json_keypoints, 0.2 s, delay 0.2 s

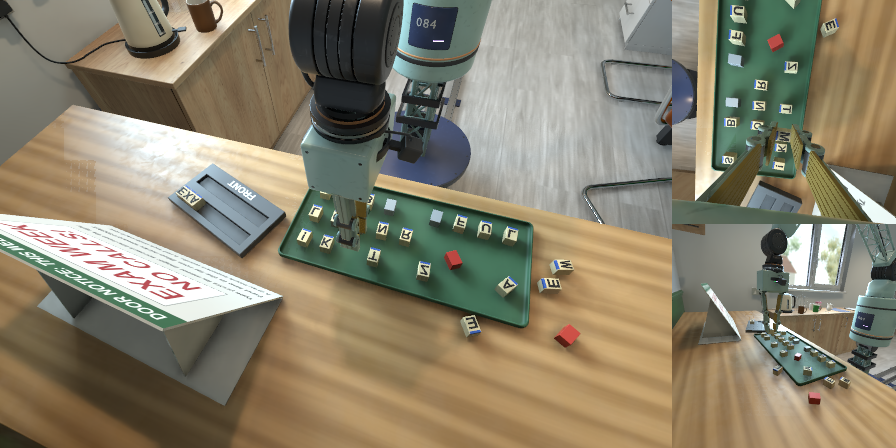R 873 5 91, 0 1 -100, 100 -1 0, 27. Camera 1179 107 592, -51 -23 -83, -33 94 -5
{"arm": {"points": [873.0, 3.6, 211.2, 849.7, 5.1, 91.2, 896.4, 4.4, 91.2]}}

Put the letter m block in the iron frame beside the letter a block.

{"arm": {"points": [872.6, -113.5, 210.2, 854.1, -110.9, 90.2, 890.8, -115.6, 90.2]}}
